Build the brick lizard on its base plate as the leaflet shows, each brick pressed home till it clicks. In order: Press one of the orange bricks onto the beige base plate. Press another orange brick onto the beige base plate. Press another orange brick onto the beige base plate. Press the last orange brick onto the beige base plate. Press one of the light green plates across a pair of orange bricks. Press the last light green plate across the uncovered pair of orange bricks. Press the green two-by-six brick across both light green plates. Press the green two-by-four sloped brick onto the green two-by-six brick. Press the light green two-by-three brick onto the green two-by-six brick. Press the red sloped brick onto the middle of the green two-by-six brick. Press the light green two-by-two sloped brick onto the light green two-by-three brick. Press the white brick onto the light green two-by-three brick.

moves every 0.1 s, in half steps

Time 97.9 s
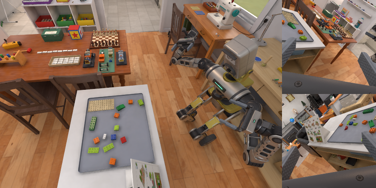C551 R570638460442507419427541555110e591704519 L608644340421507562557468576110e667710297

hold
R500496500 L500496500
R500486500e500486500 L500486500e500486500
R500472500e499472498 L500472500e501472502
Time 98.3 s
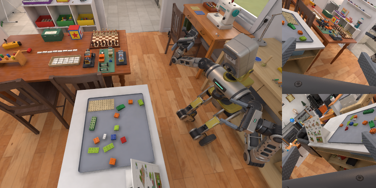C551 R570635460442507419427541555110e591702519 L608641340421507561557468576110e667708297

R500460500e500460500 L500458500e500460500
R500450500e501448506 L500450500e500450496
R500450500e501448506 L500450500e500450496
R500456500e501456502 L500456500e500456500
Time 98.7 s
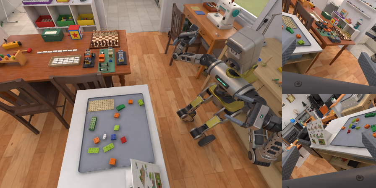C551 R570625460442507419427541555110e591692520 L608631340422507562557468576110e667698296

R500456500e500458500 L500458500e500458500
R500458500e499458498 L500458500e500458500
R500456500e500456500 L500456500e500456500
R500456500e500456500 L500456500e500456500
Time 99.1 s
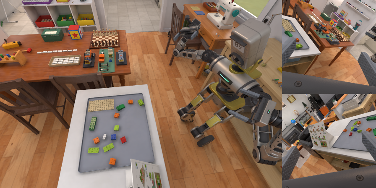C551 R570615460442507419427541555110e591683520 L608621340421507562557468576110e667688296

R500458500e499458498 L500458500e500458500
R500460500e499460498 L500460500e500460500
R500462500e499462498 L500462500e501462502
R500466500e500468496 L500466500e500466504
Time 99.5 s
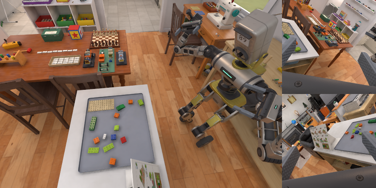C551 R570608460442507419427541555110e591674520 L608614340421507561557468576110e667679296

R500476500e499478491 L500476500e500478507
L500490500
hold
hold
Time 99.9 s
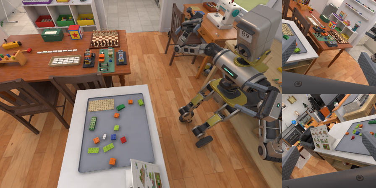C551 R570605460442507419427541555110e590671519 L608611340421507562557468576110e667677298

hold
hold
hold
B506500503
B517500508
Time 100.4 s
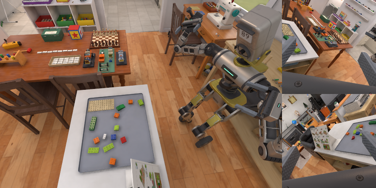C551 R570605459442507418427540555110e589671518 L608611340421507561557469576110e667677297

B531500514
B542501519
B551501524
B558501527
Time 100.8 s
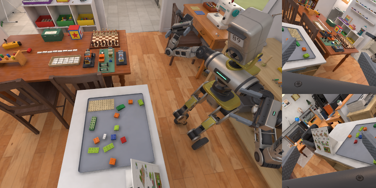C551 R549605445448507415423540550110e569671507 L595611328417507556551469580110e658677291

B562502529
B565502530
L502500499 B564502530
B561502529
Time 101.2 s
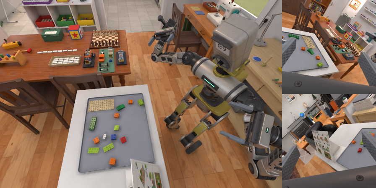C551 R525605425455507411420541544110e536671487 L579611312413507549545468584110e644677279

B556502526
B548501523
B538500518
B527500513
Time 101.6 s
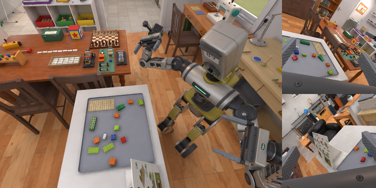C551 R504605405462507408417541538110e512671469 L567611297410507543539468587110e635677269

B515500507
B505500506
B500500516
B499500533
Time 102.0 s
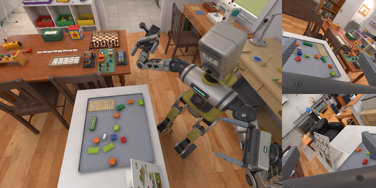C551 R502605400465507406415541534110e507671463 L568611294408507539535469588110e635677268

B500500549
R501500497 B500500559
R501500497 L502500499 B500500563
B500500559
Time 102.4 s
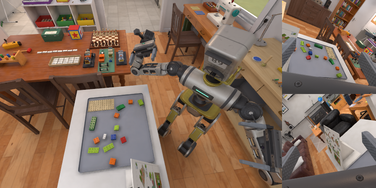C551 R501605381482507402411541519110e495671446 L585611289403507523519469593110e654677274

B501500549
B501500534
R499500503 B500500515
L497500502
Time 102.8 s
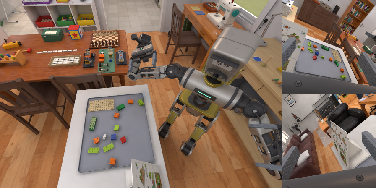C551 R501605373490507401409540512110e489671434 L593611288401507514511468594110e666677280

hold
R498500501
hold
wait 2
R499500498
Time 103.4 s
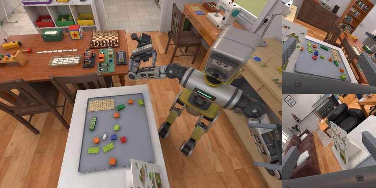C551 R501605373490507401409541512110e489671435 L593611288401507515512468594110e666677280

R498500497
R493500493501500497500
R490500487501500495500e497496495
R487498482502498492500e494496490
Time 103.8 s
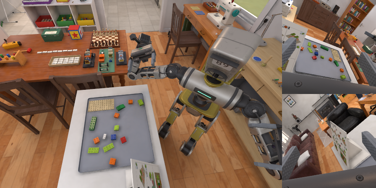C551 R500605372490507401410542512110e489671434 L593611288401507515512468594110e666677280

R483500475502498492500e494494487
R478502471504500491500e494494490
R476502468504500488500e493494488
R474504462504500488500e493492488
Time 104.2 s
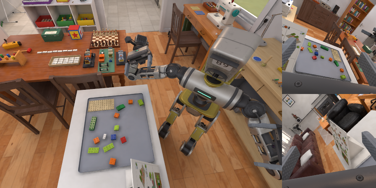C551 R496605366492511401414549512110e488669432 L593611288401507515512468594110e666677280

R470508455506500487500e493492488
R467512450508502486500e492490486
R465516446508504486500e492490484
R465522442511504487500e491490482
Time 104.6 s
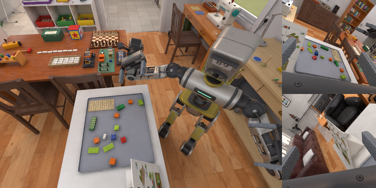C551 R489607357493516402418556515110e486667429 L593611288401507515512468594110e666677280

R461528437512504486500e491488482
R459534433513506487500e491486482
R461542432516508488500e490486480
R461550432517510490500e491486482
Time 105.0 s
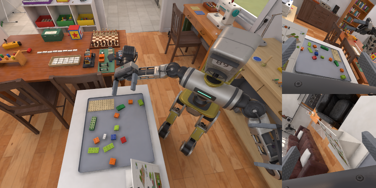C551 R480615341491528405426562526110e484664425 L593611288401507515512468594110e666677280

R458558432518512491500e492486484
R458564434519512493500e492484484
R458570439521514496500e492484484
R457576444522514498500e493484485
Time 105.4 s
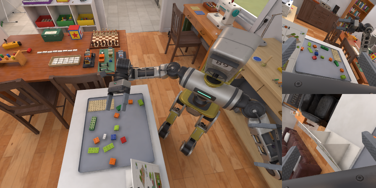C551 R471629327484543411432561541110e482661421 L593611288401507514512468594110e666677280

R455580450523514500500e494482490
R453582458523516503500e494482487
R453584465524516504500e494484487
R454584474523516507500e495484489
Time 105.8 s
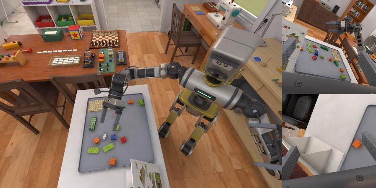C551 R461646317474557422437551558110e481657418 L593611288401507515512468594110e666677280

R452584483524516509500e495484489
R452580490522514510500e495482489
R452576499522514513500e497486490
R454570505522514513500e497484495
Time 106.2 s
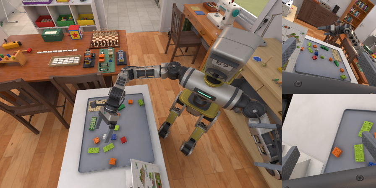C551 R450664314462567436441535573110e480654416 L593611288401507515512468594110e666677280

R454566509520512514500e498488497
R454560514520510514500e498488492
R457554517517510513500e498488497
R460544519516508514500e498488497
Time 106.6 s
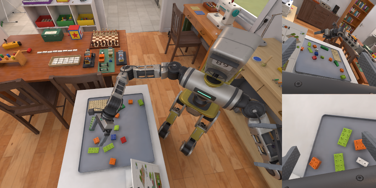C551 R440677317450571450445519582110e479651414 L593611288401507515512468594110e666677280

R463538520514508512500e499490498
R468532520513506511500e499492498
R473528517512504509500e499492498
R475522517510504508500e499494498
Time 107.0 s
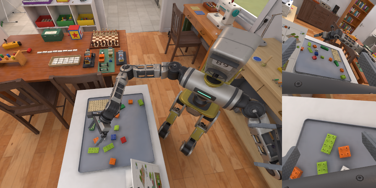C551 R434684321443571459448507585110e479649414 L593611288401507515512468594110e666677280

R482516513506504506500e500498500
R487510510505502504500e500498500
R494506506504502502500e500498500
R497502502e500498500
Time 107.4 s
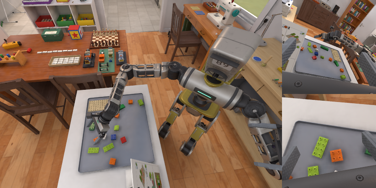C551 R430687324439571464450500586110e479649414 L593611288401507515512468594110e666677280

hold
hold
hold
R502504499500500500460
R502512499500500500460
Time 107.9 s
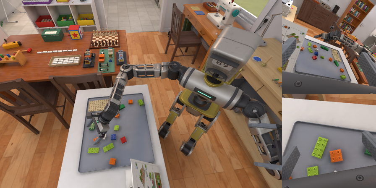C551 R430687324439571464450500586106e479649414 L593611288401507515512468594110e666677280

R502546499500500500460
R500578500500500500473
R500582500
R500560500
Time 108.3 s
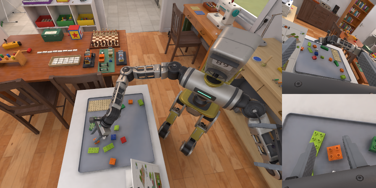C551 R430701324439571464450500586048e480654413 L593611288401507515512468594110e666677280

R500532500
hold
hold
hold
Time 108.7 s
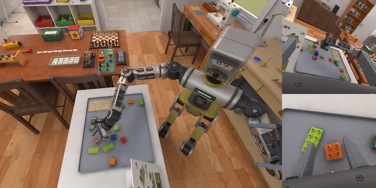C551 R430705324439571464450500586048e480655413 L593611288401507515512468594110e666677280

R499524503
R499548505
R498548504
R498528501
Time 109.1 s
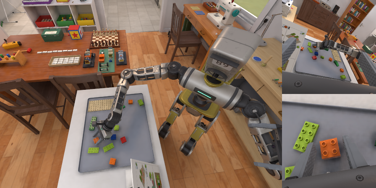C551 R430713324439571464450500586048e481658412 L593611288401507515512468594110e666677280

R500512500
hold
hold
R500500500500498500460
R500500500500498500460
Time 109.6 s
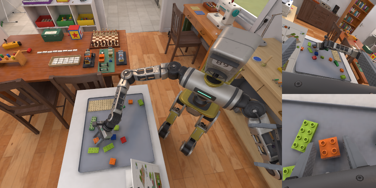C551 R430713324439571464449500586048e481659412 L593611288401507515512468594110e666677280

R500500500500500500460
R500500500500500500490
R501498502500500500490
R501484513500494500490
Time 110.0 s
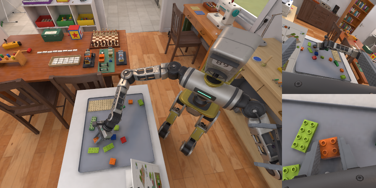C551 R430713325439571464449500586030e481658413 L593611288401507515512468594110e666677280

R502470527500484500500
R502466546500474500500
R503472559500466500500
R505480565500462500500
